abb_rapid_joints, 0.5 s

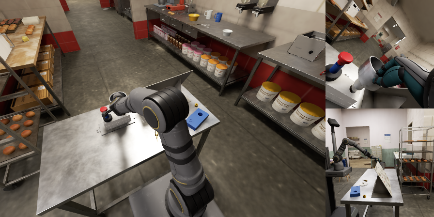R joints -3 24 13 107 70 -25 -60, 611 80 1015, 37 -7 -93, 92 -15 38, 0, tips 13 33 105, 20 43 106, 4 44 104. Torso joints 578. Base. Head -28 46. Camera 11 121 1551, 61 -33 -72, -47 -88 0
MoveAbsJ [-3.1,24.0,12.6,107.0,70.2,-24.8,-60.4], vmax, fine, tool0;
g_MoveTo 0.0;
Set_thumb [13.0,32.6,104.8];
Set_index [19.6,42.7,105.7];
Set_middle [3.9,43.6,104.4];
Set_torso [578.5];
Set_base [0.0,0.0,0.0];
Set_head [-28.2,46.4];

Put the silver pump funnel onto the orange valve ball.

MoveAbsJ [-3.1,24.1,12.1,105.9,74.8,-23.6,-64.9], vmax, fine, tool0;
g_MoveTo 0.5;
Set_thumb [15.0,54.6,94.8];
Set_index [16.3,30.2,100.8];
Set_middle [4.1,36.3,100.3];
Set_base [0.1,0.1,0.0];
